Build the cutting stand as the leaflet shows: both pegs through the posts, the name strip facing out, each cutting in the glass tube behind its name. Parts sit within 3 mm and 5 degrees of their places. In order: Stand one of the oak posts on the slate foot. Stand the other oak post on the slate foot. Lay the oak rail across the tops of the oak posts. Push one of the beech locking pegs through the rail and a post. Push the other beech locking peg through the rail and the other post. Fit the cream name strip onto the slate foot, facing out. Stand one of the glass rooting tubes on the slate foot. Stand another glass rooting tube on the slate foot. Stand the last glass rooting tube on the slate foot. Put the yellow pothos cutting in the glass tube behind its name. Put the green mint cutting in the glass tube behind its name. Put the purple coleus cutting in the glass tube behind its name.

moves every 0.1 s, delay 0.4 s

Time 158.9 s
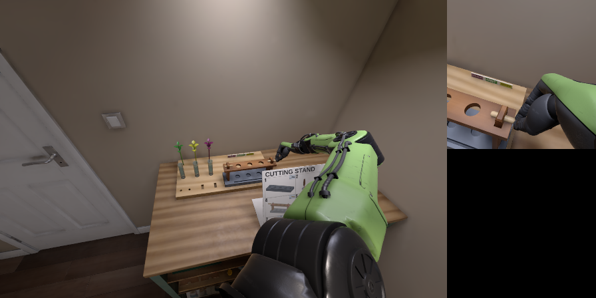C540 R572648408463593495489501599000t515540625i517552626m507543570r490541562e581564327 E451540

hold
R505495501
R511490502
R511485504500499500500
R504482507500498500500
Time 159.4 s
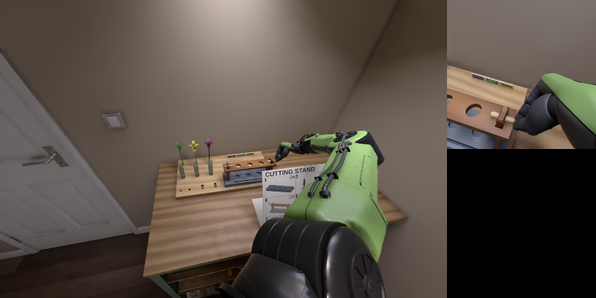C540 R572648408463593495489501599000t515540625i517552626m507543570r490541562e581565327 E451540

R486481510499497500500
R467482512498496501500
R450487509497495502500
R441492504496495503500
R438498496495495504500
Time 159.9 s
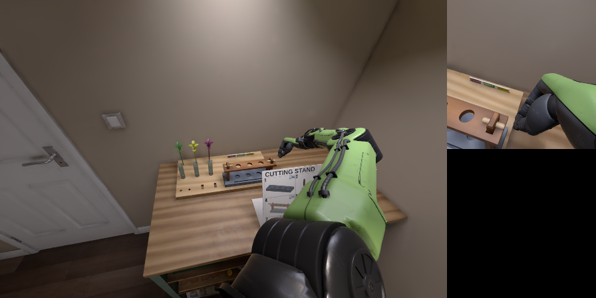C540 R573640411462592493486501599000t515540625i517552626m507543570r490541562e579562329 E451540

R439502490495496504500
R440505484496496504500t501503499
R443506480497495503500
R451508479500496503500
R461509479502498502500i501497499
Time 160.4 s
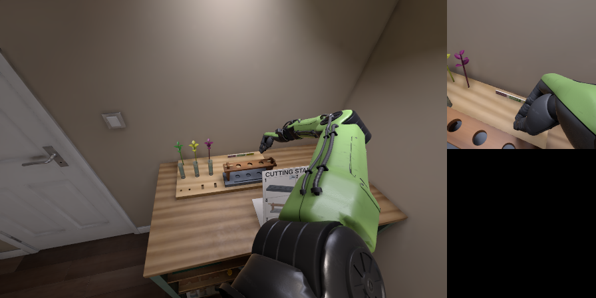C540 R544637411459589483477508597000t515540625i517552626m507543570r490541562e572554335 E451540

R474510482502500501500
R486510487502501500500
R494508493502502500500
R497505497501502499500t500503499
R498503499501502499500
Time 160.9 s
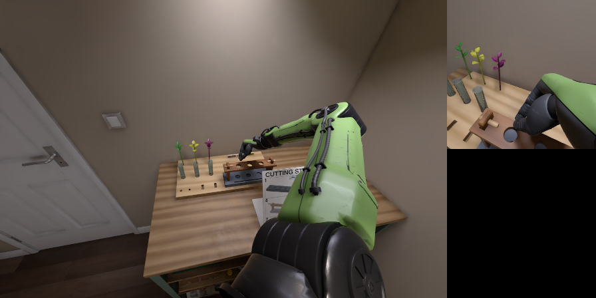C540 R520642401456588480472508596000t515540625i517552626m507543570r490541562e570551336 E451540

R498503499502502499500
R498503499502502499500
R498502499502502498500
R499502499502502498500
R498503499502502498500
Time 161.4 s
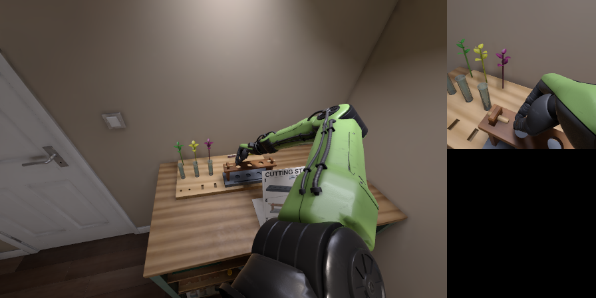C540 R518645399457589484475505597000t515540625i517552626m507543570r490541562e571552336 E451540

R498503499502502499500
R499502499502502499500
R499501499501502498500
R498501499501502498500
R498501499
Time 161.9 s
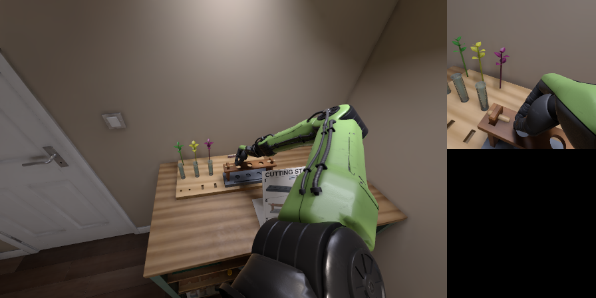C540 R517646399459591489479502598000t515540625i517552626m507543570r490541562e571552336 E451540

R498502499501501499500
R498502499501501498500
R498501499501501498500
R499500500501501499500
hold
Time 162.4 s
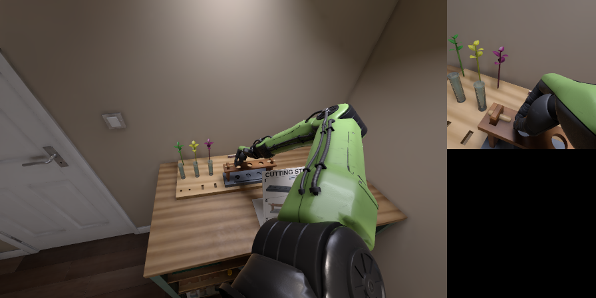C540 R517647398461592492482501598000t515540625i517552626m507543570r490541562e571552336 E451540

hold
R499499499
hold
R498499500500500499500
R498499500
R497500499500501499500
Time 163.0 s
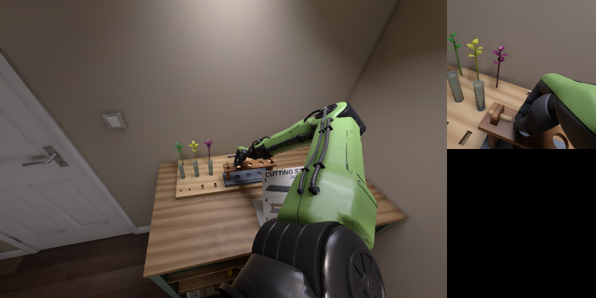C540 R516647398463592494483500599000t515540625i517552626m507543570r490541562e570551337 E451540

R498500499500501499500
R498500499
R498500499500500499500
R498499499
R497499500500500499500
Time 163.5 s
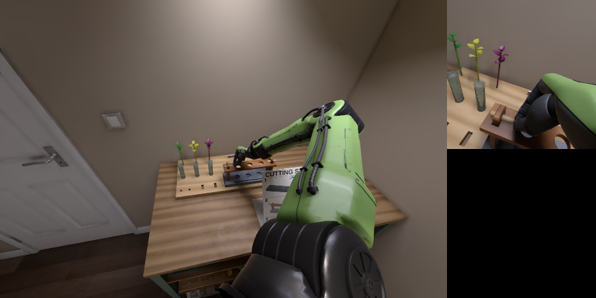C540 R515647398464593494484500599000t515540625i517552626m507543570r490541562e568550338 E451540

R497500500500500499500
R497500499500500499500
R498500499500500499500
R498500499
hold
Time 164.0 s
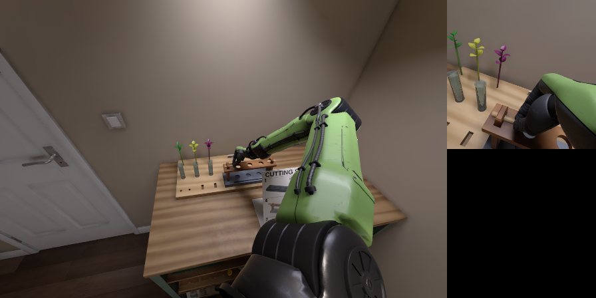C540 R514647398465594494484501599000t515540625i517552626m507543570r490541562e566549339 E451540

Ri500496499
Rt500504499
hold
R500499500
R502498501500499501500
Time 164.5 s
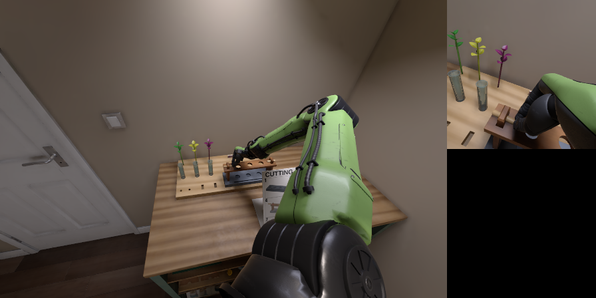C540 R513647398466594494484501599000t515540625i517552626m507543570r490541562e565548339 E451540

R504497501500498503500
R505497501499497504500
R505497501498496505500
R505497501497496504500
R505496502497496503500
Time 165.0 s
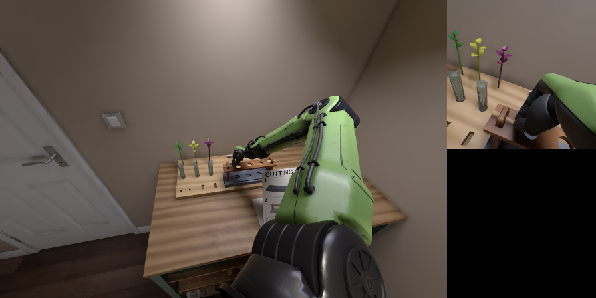C540 R514647398464593493483500598000t515540625i517551626m507543570r490541562e568549338 E451540

R505496502496496503500
R505496502496496503500
R505496502497497502500
R505496501497498501500
hold
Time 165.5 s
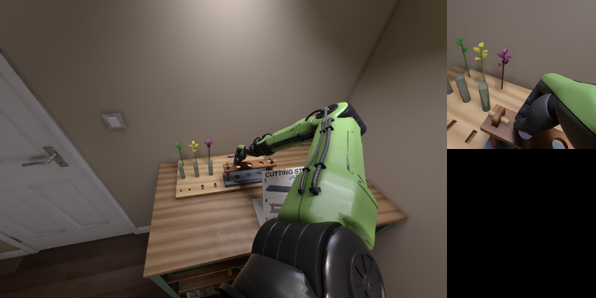C540 R517645399459590486475504597000t515540625i517551626m507543570r490541562e570551336 E451540

hold
hold
Rt500502499i501500500m500500501
Rt500490502i500509502m499500512
Rt500475503i501529504m498508534r500499501
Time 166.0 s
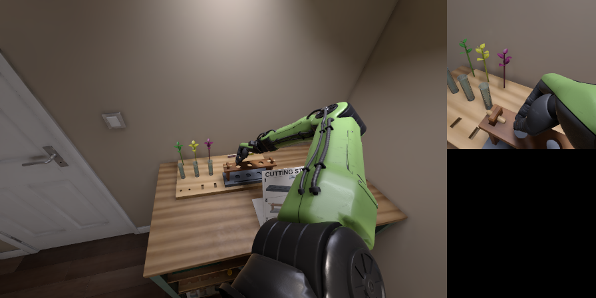C540 R518643399457588480472508596000t515540625i517551626m507543570r490541562e570551337 E451540

Rt500463502i505550500m499536551r500499503
Rt501463498i506546497m500558542r500499504
Rt500469495
Ri503512497
Rm501513499
Rt500497499
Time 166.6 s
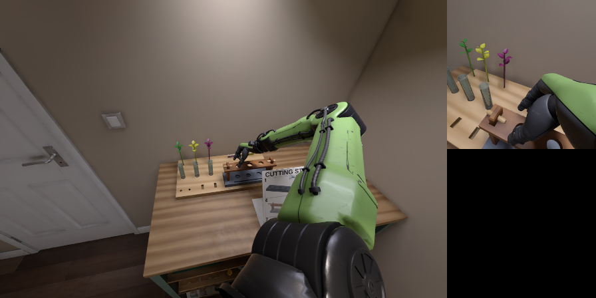C540 R518643399458588481472508596062t515506627i521593628m505573622r490540565e570551337 E451540

hold
Ri500501500m500502500
R502498501t500512501i500492501m500493500
R506496505501499501500t500517501i500489501m500488500
R511493512505499500500t500516501i500489500m500488500
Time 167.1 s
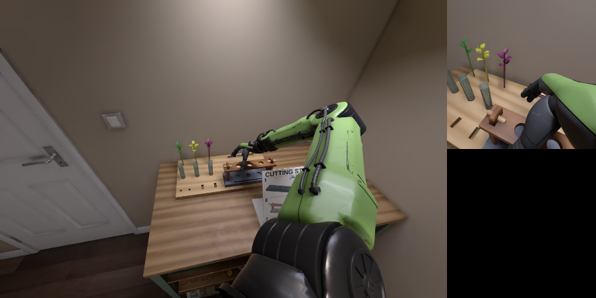C540 R518643399458588481472508596096t515488623i524605624m506606625r490540566e570551337 E451540

R516491522510501499500t500513500m500488500
R521488530516504497500t500514500i500492499m500488500
R525488537522507495500t500514500i500488500m500488500
R528486540526510492500t500512500i500488500m500488500
R530486540526513490500t500510500i500488500m500488500
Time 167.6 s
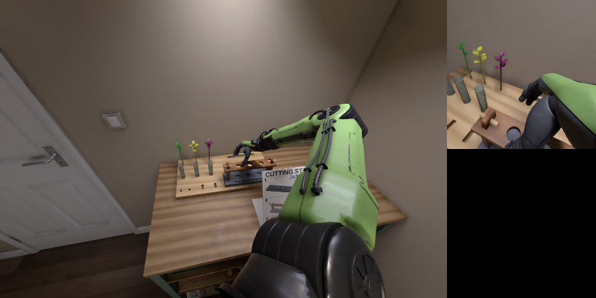C540 R523641405458590487472501596072t515506624i523592625m506593625r490540566e572553335 E451540

R530484537524514489500t500508500i500488500m500488500
R528484535522515489500t500508500i500488500m500488500
R523484532518514490500t500507500i500488500m500489500
R517486526513510492500t500501500i500499500m500499500r500500499
R512488522509507494500t500499500i500498500m500498500r500501500
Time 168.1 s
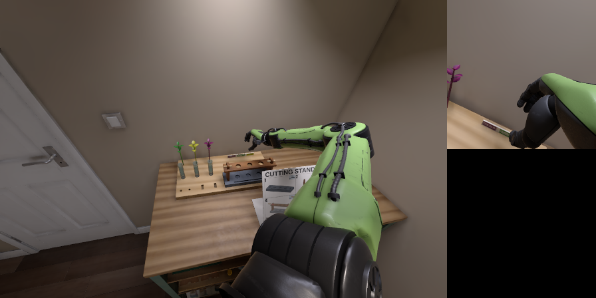C540 R538633427474591533486463592036t515523624i523575625m506573625r490540566e578564330 E451540

R508491516506505496500t500500499i500499500m500499500r500500499
R503495510504503498500t500503499i500496499m500496499r500500499
R501497505502501499500t500501500i500499500m500499500r500499500
Rt500501500i500499500m500499500r500500499
Rt500499501r500500501
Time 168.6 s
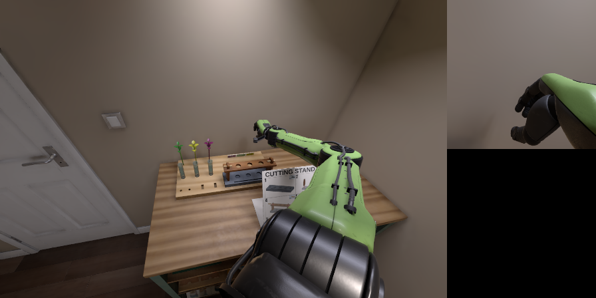C540 R548626440493583555495445583023t515527624i523566626m506565625r490541566e576578327 E451540

Rt500501500m500499500
Rt500500501i500498500 B500500503
Rt500503500m500499500 B500500516
Rt500501500m500500501 B500500533
R497500500t500501500m500501500 B500500544
R496500500m500501500 B500500542
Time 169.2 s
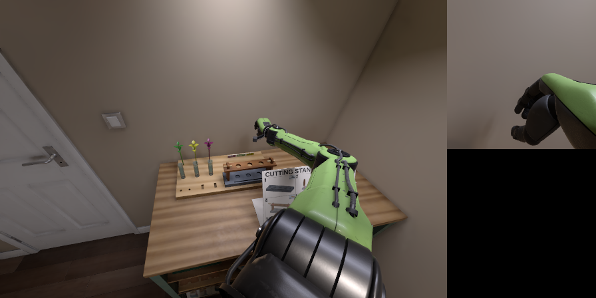C540 R548625442495582557495443582019t515529624i523564625m506563625r490540566e575580328 E451540

B500500528
R501499499
R504499499m500499500
hold
hold
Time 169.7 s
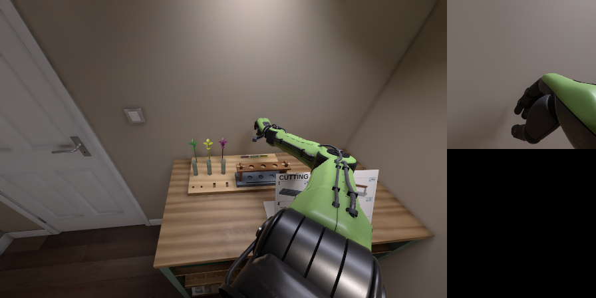C540 R548625442495582557495443582018t515530625i523563625m506563625r490540566e575580328 E451540

hold
hold
hold
hold
R499500499500501498500
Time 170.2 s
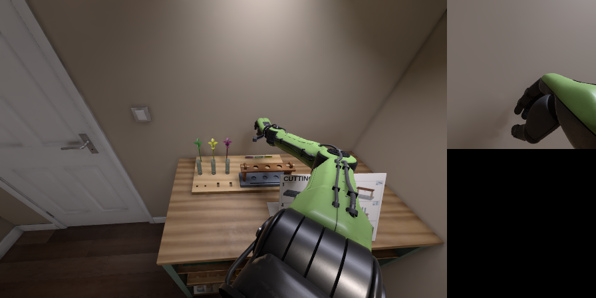C540 R548625442494582557495443582017t515530625i523563625m506563625r490540566e575580328 E451540

R496500498500503495500
R492498497500505491500
R489496496500506488500
R486494495499508487500
R485492493497509486500
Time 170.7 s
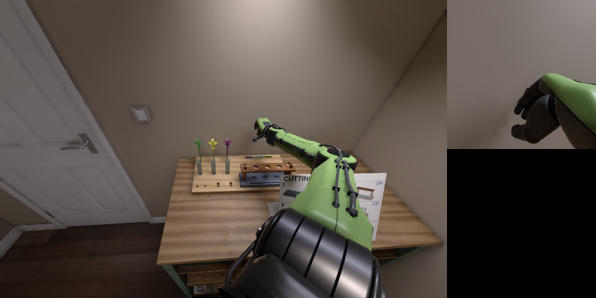C540 R548625442497582557495443582017t515530625i523563625m506562625r490540566e575580328 E451540

R485491492495509486500
R488491492495507489500
R491493493496505493500
R496495494497503495500
R498497496498502497500
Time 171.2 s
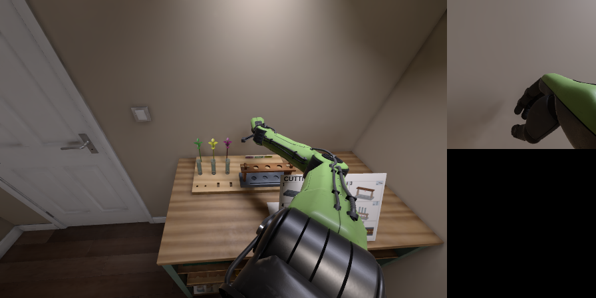C540 R543622439523582553494447584017t515530625i523563625m506562625r490540566e569587329 E451540

hold
hold
hold
R500500500 B500500502
B500500509
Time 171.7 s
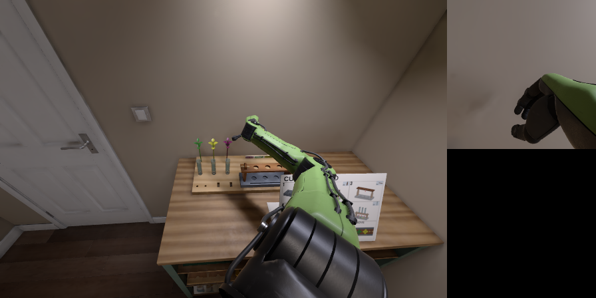C540 R540620436535582546495453588017t515530625i523563625m506562625r490540566e566589330 E451540

B500500520
R498500500 B500500532
B500500541
B500500550
R498499500500500500500 B500500558
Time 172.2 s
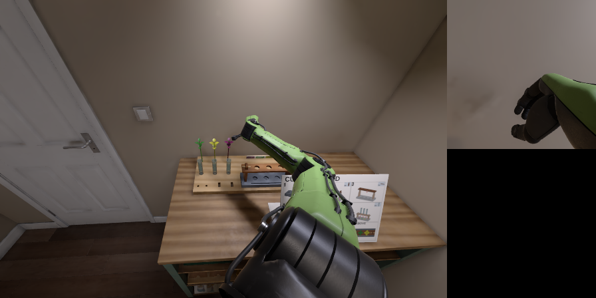C540 R540620436535582546495453588017t515530625i523563625m506562625r490540566e565590330 E451540

B500500566
B500500572
B500500576
B500500580
R499500499 B500500582
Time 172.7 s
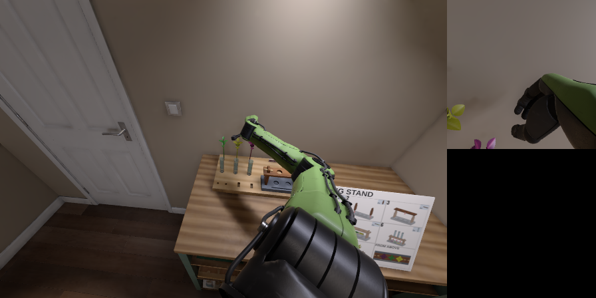C540 R539620436535582546495453588017t515530625i523563625m506562625r490540566e565590330 E451540

B500500582
B500500581
B500500579
B500500575
R500499500 B500500570
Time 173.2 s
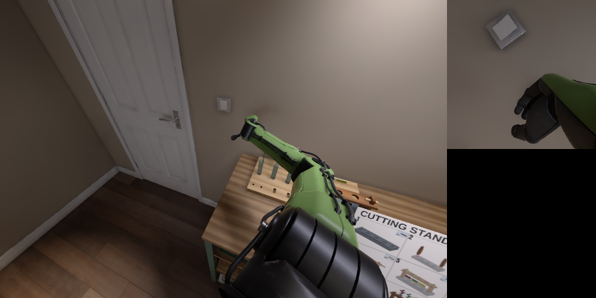C540 R539620436535582546495453588017t515530625i523563625m506562625r490540566e565590330 E451540

B500500564
B500500556
R501500499 B500500548
B500500538
B500500528
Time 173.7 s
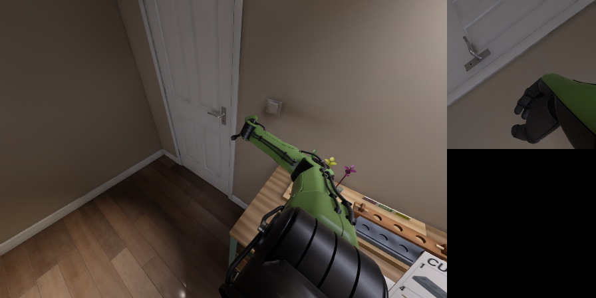C540 R540620436535582546495453588017t515530625i523563625m506562625r490540566e565590330 E451540

R501500500 B500500518
R502500500 B501500507
B509500501
B521500499
B528500499
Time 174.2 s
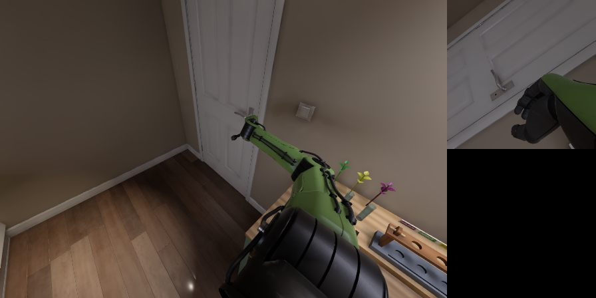C540 R540620436535582546495453588017t515530625i523563625m506562625r490540566e565590330 E451540

B523500499
R498501501 B511500499
B502500493
B499500484
B499500472
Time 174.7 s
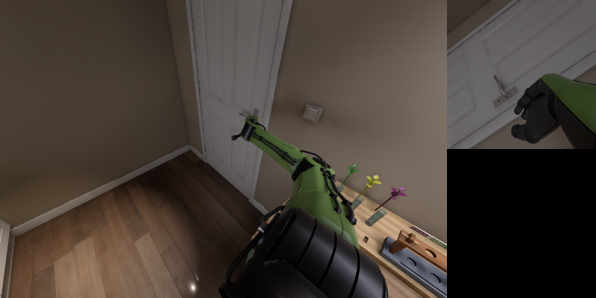C540 R540620436535582546495453588017t515530625i523563625m506562625r490540566e567589329 E451540

R499501501500500500500 B500500463
B500500454
R501500501 B500500446
B500500438
B500500432
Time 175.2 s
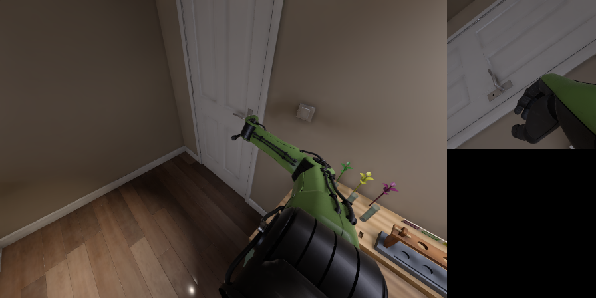C540 R540620436535582546495453588017t515530625i523563625m506562625r490540566e566589330 E451540

R500500499 B500500426
B500500423
R500500500 B500500419
B500500418
B500500418
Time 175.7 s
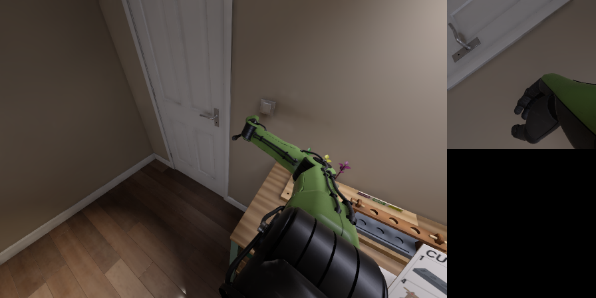C540 R541620436535581546495452588017t515530625i523563625m506562625r490540566e566589330 E451540

B500500418
B500500420
B500500425
B500500430
B500500436
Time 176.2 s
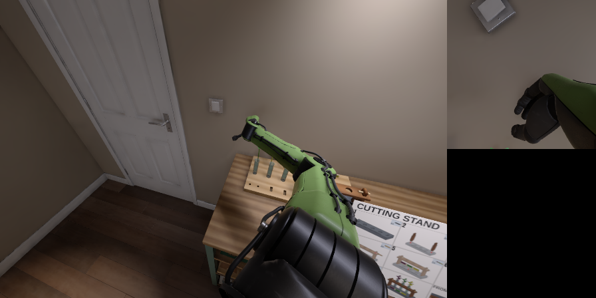C540 R541620436535581546495452588017t515530625i523563625m506562625r490540566e566589330 E451540

R499499499 B500500443
B500500451
B500500460
R498499500 B500500469
B500500480
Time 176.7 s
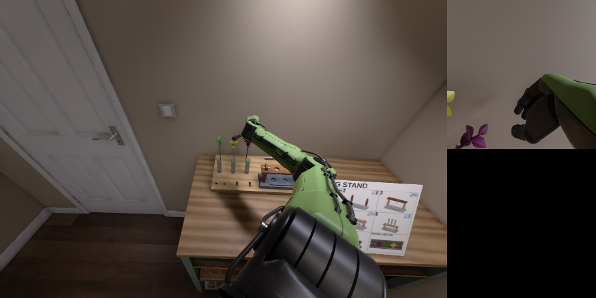C540 R541620436535581546495452588017t515530625i523563625m506562625r490540566e564589331 E451540

B500500491
R498499500
hold
hold
hold
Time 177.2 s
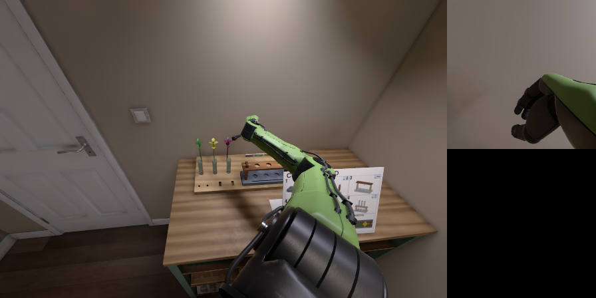C540 R540620436535582546495452588017t515530625i523563625m506562625r490540566e566589330 E451540

hold
R501496503499502499500
R502491506498504498500
R502485510496505497500
R503479514493506496500
